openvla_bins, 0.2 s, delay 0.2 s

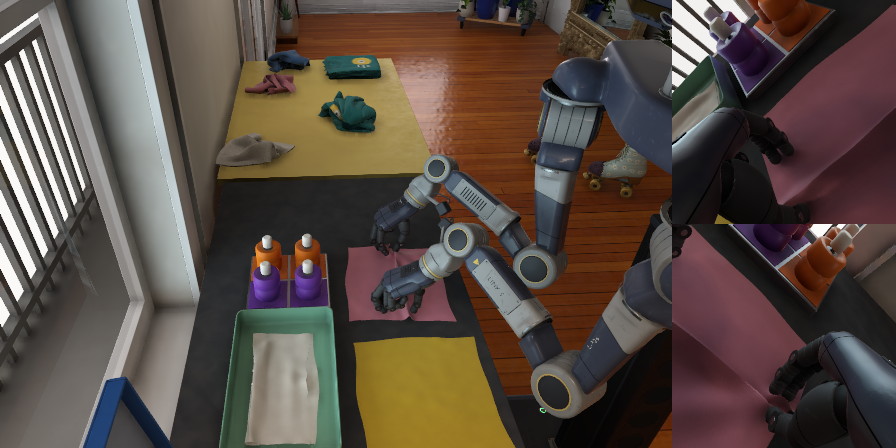R 134 61 1313, -1 80 60, -98 11 -17, 11, tips 16 33 123, 23 58 124, 6 60 124, -10 42 58, -22 41 52. L 136 180 1153, -1 80 60, 100 7 -7, 48, tips 15 -13 125, 24 -76 126, 6 -76 125, -10 -41 66, -22 -39 60. Base. Camera 848, 0 -80 -60

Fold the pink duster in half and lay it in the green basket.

125 128 127 128 128 128 0 128 129 128 128 127 128 128 126 128 127 128 127 128 128 128 126 128 128 128 128 128 89 129 126 127 128 128 128 128 128 128 128 128 128 128 128 128 128 128 128
